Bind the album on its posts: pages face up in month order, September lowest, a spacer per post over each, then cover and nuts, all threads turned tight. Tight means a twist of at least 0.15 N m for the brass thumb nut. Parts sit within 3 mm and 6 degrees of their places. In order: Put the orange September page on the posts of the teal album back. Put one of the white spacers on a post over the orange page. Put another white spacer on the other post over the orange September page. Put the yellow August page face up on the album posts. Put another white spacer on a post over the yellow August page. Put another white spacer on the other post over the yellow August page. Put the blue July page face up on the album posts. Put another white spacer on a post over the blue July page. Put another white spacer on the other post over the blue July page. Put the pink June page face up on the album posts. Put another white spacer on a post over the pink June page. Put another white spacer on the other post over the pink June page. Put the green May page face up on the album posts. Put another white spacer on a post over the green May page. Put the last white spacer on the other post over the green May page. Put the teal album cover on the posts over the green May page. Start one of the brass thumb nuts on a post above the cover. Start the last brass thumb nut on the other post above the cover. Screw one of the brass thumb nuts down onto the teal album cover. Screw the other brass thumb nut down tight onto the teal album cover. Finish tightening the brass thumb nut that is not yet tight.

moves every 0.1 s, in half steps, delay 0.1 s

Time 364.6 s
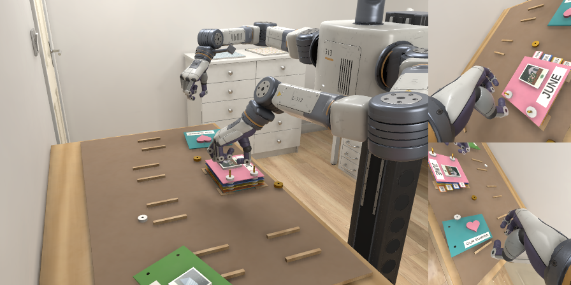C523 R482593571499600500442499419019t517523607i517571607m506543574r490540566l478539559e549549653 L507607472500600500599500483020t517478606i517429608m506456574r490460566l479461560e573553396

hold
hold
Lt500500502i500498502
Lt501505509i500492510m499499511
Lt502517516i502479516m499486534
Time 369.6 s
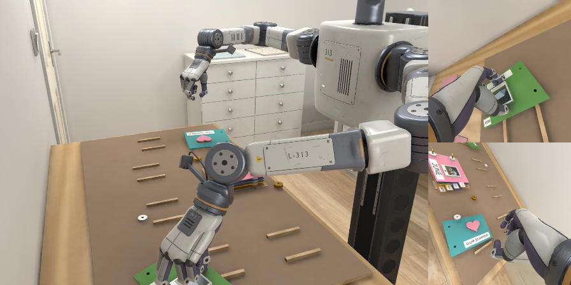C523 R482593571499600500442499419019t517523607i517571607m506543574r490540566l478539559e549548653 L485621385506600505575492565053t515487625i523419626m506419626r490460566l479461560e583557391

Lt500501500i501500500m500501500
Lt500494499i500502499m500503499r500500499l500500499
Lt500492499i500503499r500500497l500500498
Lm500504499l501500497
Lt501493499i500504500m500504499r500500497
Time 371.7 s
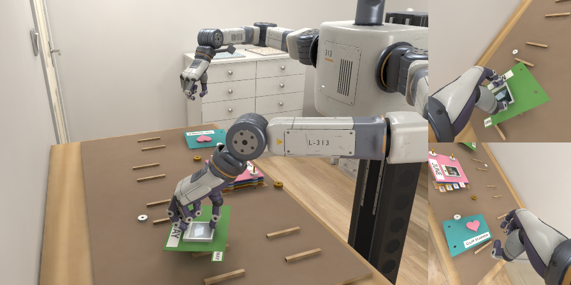C523 R482593571499600500442499419019t517523607i517571607m506543574r490540566l478539559e549549653 L491610417505600503596496472041t515480624i524425625m506423625r490457556l478458551e591555387

L514488578502566503500
L513488577502568503500
L513488577502568503500e472508512
L514490576502566503500e464506516
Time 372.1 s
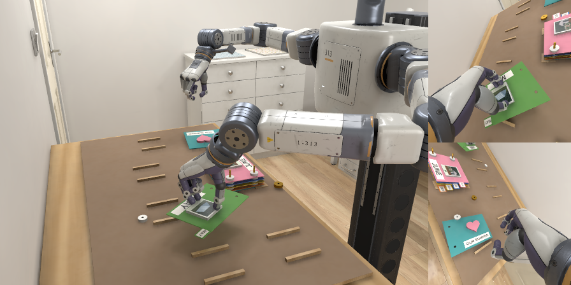C523 R482593571499600500442499419019t517523607i517571607m506543574r490540566l478539559e549548653 L494607434504600503572499430041t515480624i524425625m506423625r490457556l478458551e586557389

L514490576502566503500e455506521
L513488577502568503500
L513488577502568503500
L513488577500568503500
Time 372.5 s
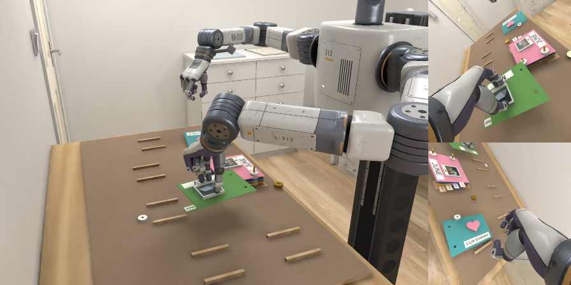C523 R482593571499600500442499419019t517523607i517571607m506543574r490540566l478539559e549548653 L496605450503600503530502405041t515480624i524425625m506423625r490457556l478458551e576559394

L514488578500568503500
L513488577500566503500e440498543
L514488578501566502500e435492550
L514488576501566502500
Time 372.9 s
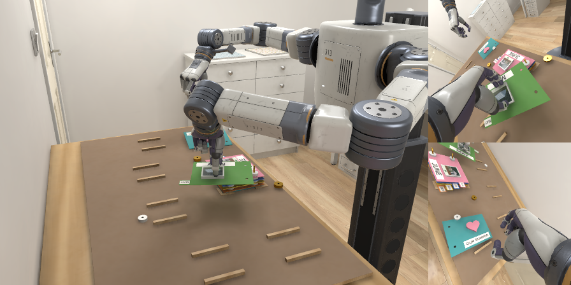C523 R482593571499600500442499419019t517523607i517571607m506543574r490540566l478539559e549548653 L499602466502600502482502402041t515480624i524425625m506423625r490457556l478458551e563559403

L514490576498566501500
L514488578500568503500
L514488578500566503500
L513488577500566500500e445484575
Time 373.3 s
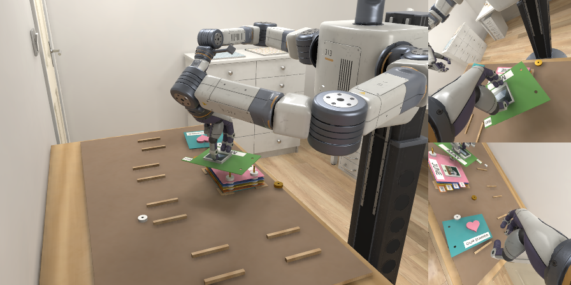C523 R482593571499600500442499419019t517523607i517571607m506543574r490540566l478539559e549548653 L503600483500600501437501422041t515480624i524425625m506423625r490457556l478458551e551559417

L513488577498566501500
L513490574498564501500
L514496566500556500500e460490578
L510506554500546500500e470478565
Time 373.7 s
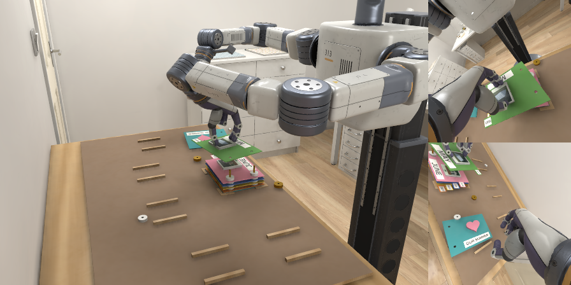C523 R482593571499600500442499419019t517523607i517571607m506543574r490540566l478539559e549548653 L505598497501600500410501456041t515480624i524425625m506423625r490457556l478458551e540556434

L505516532498530501500e482482542
Re499502498 L502522516498514501500e492498519
L501518504500504500500
L500508500
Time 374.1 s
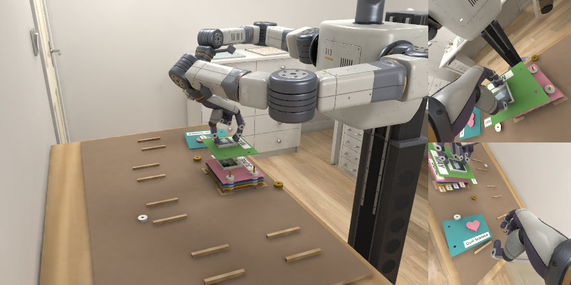C523 R482593571499600500442499419019t517523607i517571607m506543574r490540566l478539559e549549653 L506602500500600500406500466041t515480624i524425625m506423625r490457556l478458551e538554440

hold
hold
hold
hold
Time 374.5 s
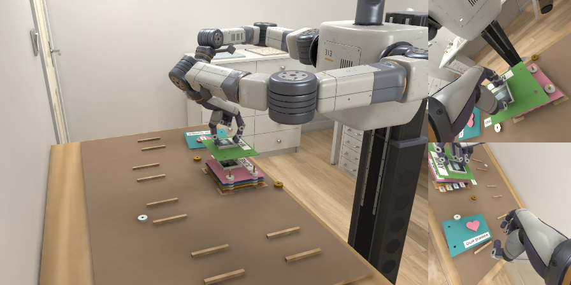C523 R482593571499600500442499419019t517523607i517571607m506543574r490540566l478539559e549548653 L506602501500600500406500466041t515480624i524425625m506423625r490457556l478458551e538554440

L508502481
L514504466500498500500
L514510463
L512518473502498499500
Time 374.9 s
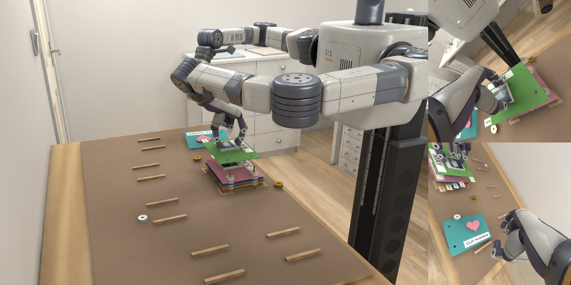C523 R482593571499600500442499419019t517523607i517571607m506543574r490540566l478539559e549548653 L508603495500600500406500465041t515480624i524425625m506423625r490457556l478458551e540556434

L506518485
L502516496499500498500
hold
hold
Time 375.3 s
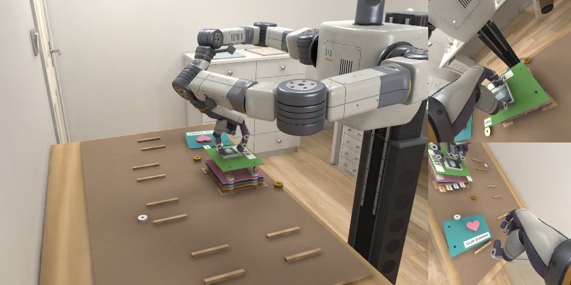C523 R482593571499600500442499419019t517523607i517571607m506543574r490540566l478539559e549548653 L509606493501600500407501464041t515480624i524425625m506423625r490457556l478458551e541558433

hold
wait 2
L498500501
L498502501
L498502501
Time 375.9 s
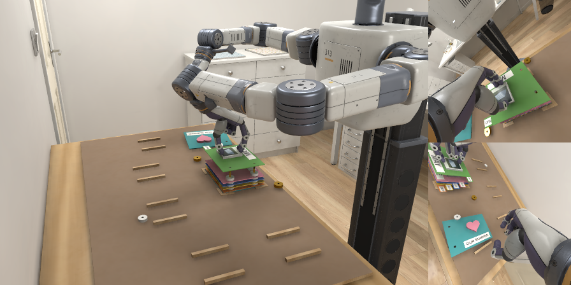C523 R482593571499600500442499419019t517523607i517571607m506543574r490540566l478539559e549548653 L508606493501600500407501464041t515480624i524425625m506423625r490457556l478458551e541558433

hold
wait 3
L500502500500498500500
L500504500
L500508500
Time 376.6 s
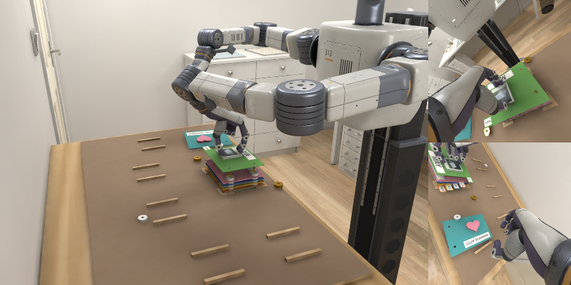C523 R482593571499600500442499419019t517523607i517571607m506543574r490540566l478539559e549548653 L508607494501600500407501464041t515480624i524425625m506423625r490457556l478458551e541558433

L500508500
hold
hold
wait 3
L500506500
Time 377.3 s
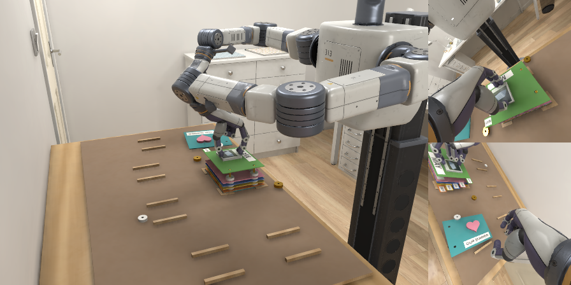C523 R482593571499600500442499419019t517523607i517571607m506543574r490540566l478539559e549548653 L508608494501600500407501464041t515481624i524426625m506423625r490457556l478458551e541559433

L500514500e502500499
L500518500
L500516500
L500514500
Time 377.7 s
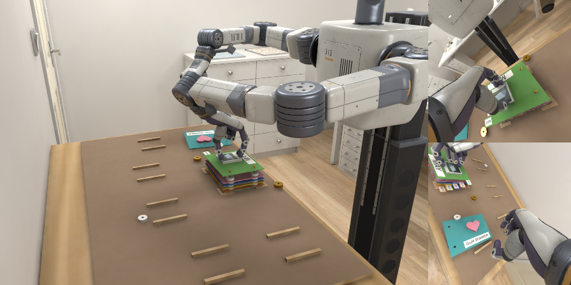C523 R482593571499600500442499419019t517523607i517571607m506543574r490540566l478539559e549548653 L508611494501600500407501464041t515481624i524426625m506423625r490457556l478458551e541559433

L500510500
hold
hold
Lt501492499i500502500m500505499r500501501l501501501
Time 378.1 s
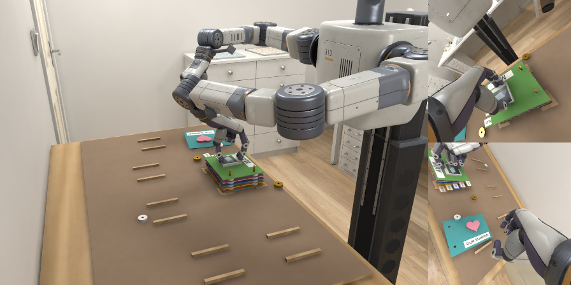C523 R482593571499600500442499419019t517523607i517571607m506543574r490540566l478539559e549548653 L508612494501600500407501464041t515481624i524426625m506423625r490457556l478458551e541560433

Lt500500499i500497500m500500499r500502505l501501503
Lt500506500i500494500m500497500r500501506l501502504
Lt500507500i500494500m500496500r500501504l501502507
Lr500500502
Lr500500502
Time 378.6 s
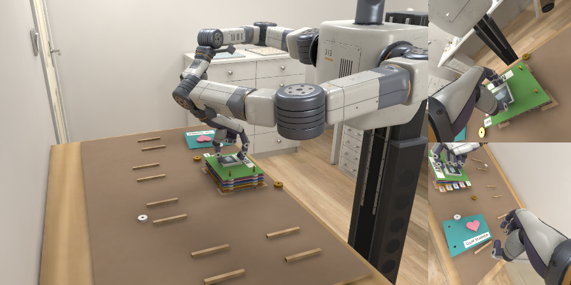C523 R482593571499600500442499419019t517523607i517571607m506543574r490540566l478539559e549548653 L508612494501600500407501464052t515486624i524420625m506419625r490459562l479461558e541560433

Lr500500502
Lr500500502
Lr500500502
hold
Lr500501501
hold
L500498500t500502500i500497500m500498500
L500486500
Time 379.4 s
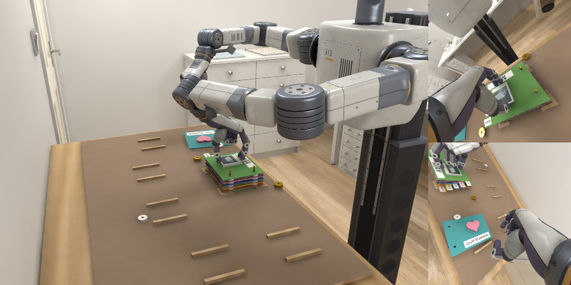C523 R482593571499600500442499419019t517523607i517571607m506543574r490540566l478539559e549548653 L508612494501600500407501464053t515487624i524419625m506419625r490460566l479461559e541560433

L500474500t500502500
L500470500
L500474500
hold
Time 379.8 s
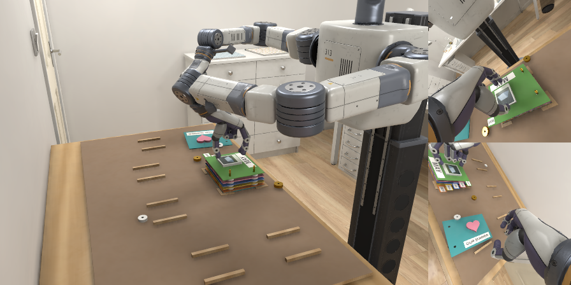C523 R482593571499600500442499419019t517523607i517571607m506543574r490540566l478539559e549548653 L508607494501600500407501464057t515489624i524417625m507417625r490460566l479461559e541558433

L500496500
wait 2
Lt500501500i500499500
Lt500506501i498493501m499510497
Lt500514501i495485501m498530480
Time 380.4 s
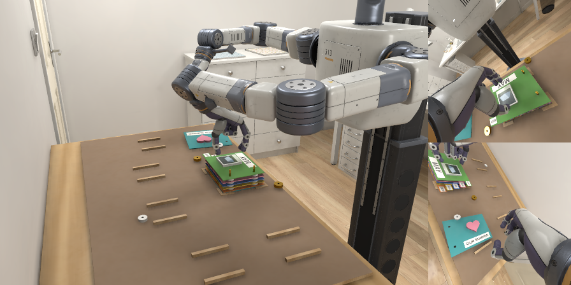C523 R482593571499600500442499419019t517523607i517571607m506543574r490540566l478539559e549548653 L508606494501600500407501464058t515490624i524416625m506417625r490460566l479461559e541557433

Lt500519499i494481499m499536462
Lt501516498i494486497m501526459
hold
Lt500504499
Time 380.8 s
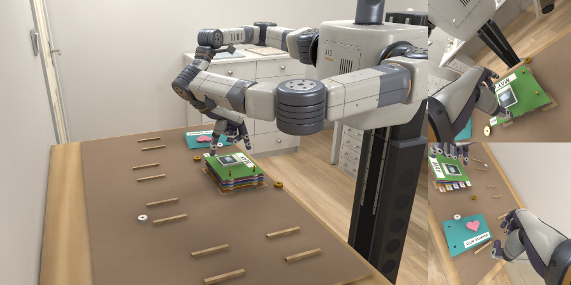C523 R482593571499600500442499419019t517523607i517571607m506543574r490540566l478539559e549548653 L508606494501600500407501464069t515511623i516397625m506456581r490460566l479461559e541557433

Li499497499m500501494
Lm500500495
L495500494500492500500t500489501i500512500
L486502486500478500500i500512501
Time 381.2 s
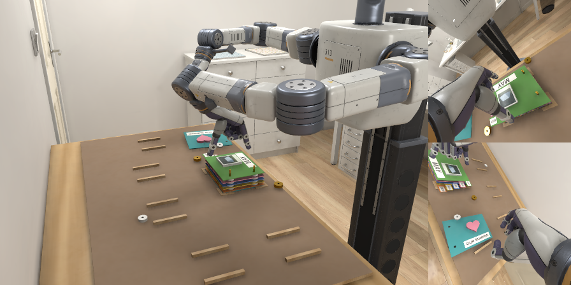C523 R482593571499600500442499419019t517523607i517571607m506543574r490540566l478539559e549548653 L508606493501600500408501462067t515510624i515399625m506457574r490460566l479461559e541557433

L476504473500460500500t500487500i500512498e513500472
L466504463501446502500t500490496i500512486e520496458
L461504457500438503500t500488490i501513483
L459506456500436500500t501488484i501510486
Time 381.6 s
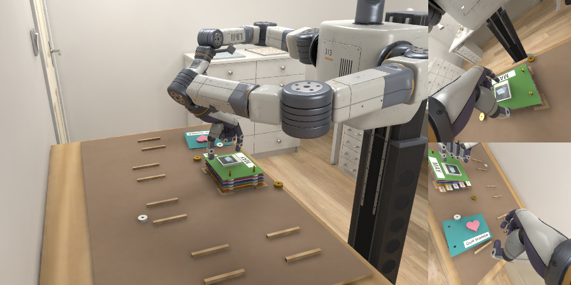C523 R482593571499600500442499419019t517523607i517571607m506543574r490540566l478539559e549549653 L502607488500600500423500436042t515495622i515418617m506457574r490460566l479461559e545557425

L459506458500436500500t501490486i501509494
L459506458500434500500t501489492i500503499
L458506457498434501500t499497497i500504500e532500459
L461506457501436502500t500496499i500501500e532496459
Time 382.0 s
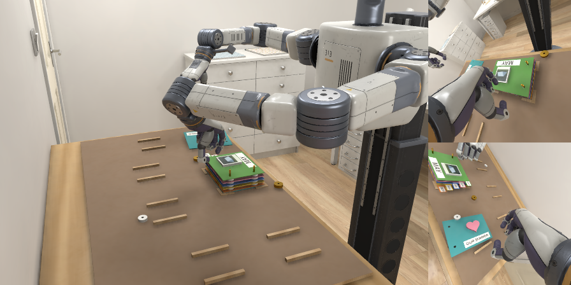C523 R482593571499600500442499419019t517523607i517571607m506543574r490540566l478539559e549548653 L493608477501600500467500406023t517480607i516427608m506457574r490460566l479461559e551559417

L461506457501436502500t500499499i501503499e533496461
L461506457500436500500t500497500i500501500e531500465
L459506458498436501500t500500499i500503500e529494469
L459508458498436501500t500496499i500506499m500500497r500500498l500500498e524492473
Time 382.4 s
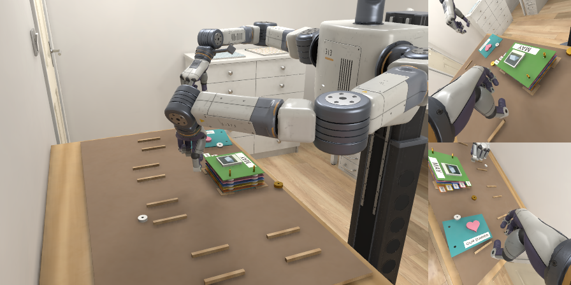C523 R482593571499600500442499419019t517523607i517571607m506543574r490540566l478539559e549548653 L485609469501600500508500400020t516478606i517429607m506457574r490460566l479461559e557558410

L458504457498434501500t500499500i500501500m501500500r501500500l500499500e526488474
L459506458500434500500i500498501m500500501r500500501l500500501e519486479
L458504457501434502500i499496501l500500501
L461506457501434502500i500498500
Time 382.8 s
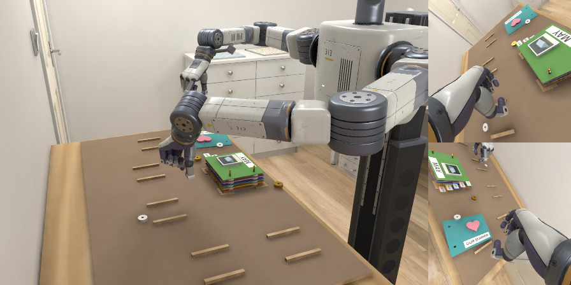C523 R482593571499600500442499419019t517523607i517571607m506543574r490540566l478539559e549549653 L475611459501600500558500419019t516477606i517430608m506457574r490460566l479461560e561555405

L459504458498436501500
L459506458500436500500
L459506458500434500500e493470503
L459506458500434500500e486470511
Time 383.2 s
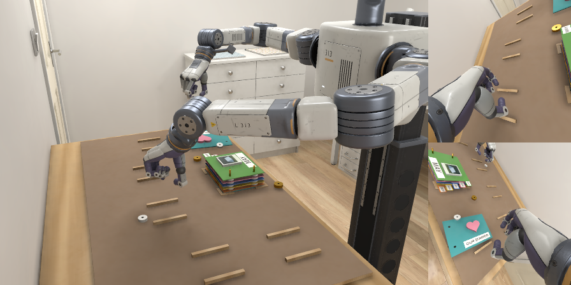C523 R482593571499600500442499419019t517523607i517571607m506543574r490540566l478539559e549548653 L467612450501600500589500454019t516477606i517429608m506457574r490460566l478461560e561551405

L459506458498434501500e483472517
L460508460498436501500e481480521
L462508462500440500500
L468512467500448500500
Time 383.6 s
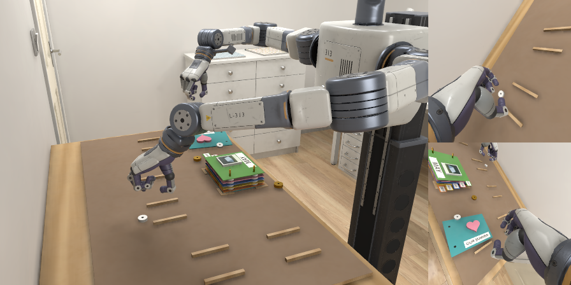C523 R482593571499600500442499419019t517523607i517571607m506543574r490540566l478539559e549549653 L458614442500600500600500498019t516477606i517429608m506457574r490460566l478461560e557547409

L477522475500460500500
L487528487500476500500
L495524497
hold
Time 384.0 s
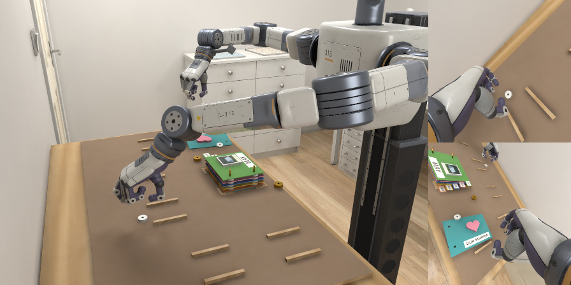C523 R482593571499600500442499419019t517523607i517571607m506543574r490540566l478539559e549549653 L455618438500600501598500517019t516477606i517429608m506457574r490460566l478461560e554549412

L500504500
hold
hold
hold
L500518500498500501500
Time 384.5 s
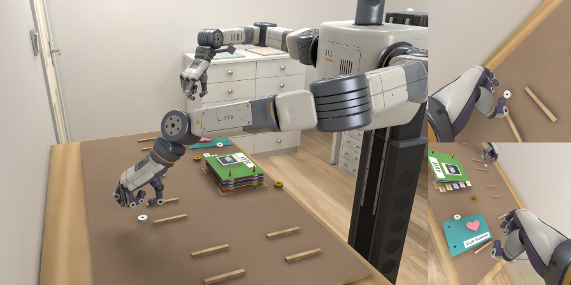C523 R482593571499600500442499419019t517523607i517571607m506543574r490540566l478539559e549549653 L455619438500600500598500517019t516477606i517429608m506457574r490460566l478461560e554549412

L500536500
L500544500
L500538500e495514507
L502528499
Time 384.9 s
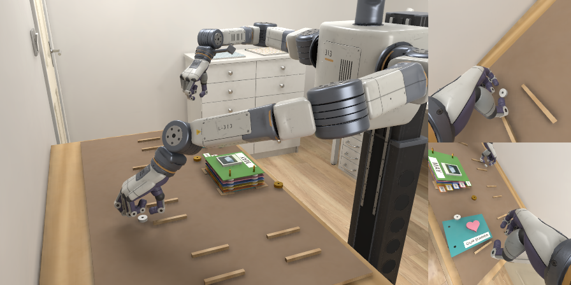C523 R482593571499600500442499419019t517523607i517571607m506543574r490540566l478539559e549548653 L455627438500600500598500517019t516477606i517429608m506457574r490460566l478461560e553553413

L500518500
L500512500
L500504500
Lt501500500
Lt501495500i500504501
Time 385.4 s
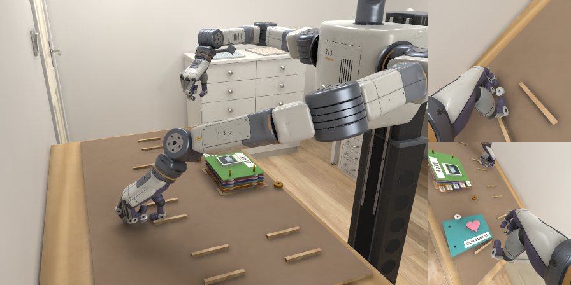C523 R482593571499600500442499419019t517523607i517571607m506543574r490540566l478539559e549548653 L455629438499600500598501517019t516477606i517430607m506457574r490460566l478461560e553554414

hold
hold
Li500505500
Lt500499500
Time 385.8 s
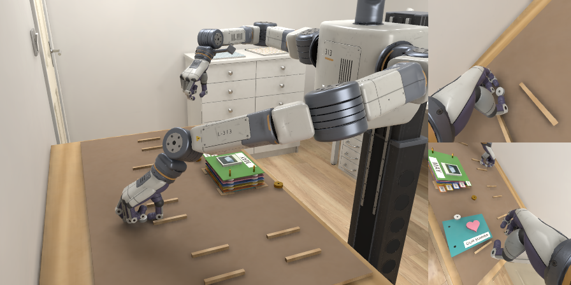C523 R482593571499600500442499419019t517523607i517571607m506543574r490540566l478539559e549548653 L455629438499600500598501517013t517472606i517432608m506457574r490460566l478461560e553554414

Lt500499500i500505500
Lt500498500i500505500
Lt500497500
Lt500497500i500505500
